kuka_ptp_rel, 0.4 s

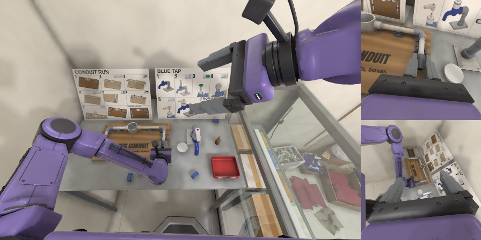R joints 143 61 83 128 111 59 -32, 371 -37 495, 37 73 -58, 91 -17 37, 94. L joints 85 26 47 115 -28 99 98, 499 100 25, 88 3 -47, 3 -100 0, 20. Torso joints 829. Base. Camera 127 2 678, 64 2 -77, 2 -100 0

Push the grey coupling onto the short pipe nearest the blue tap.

L: GRIP(34.4)
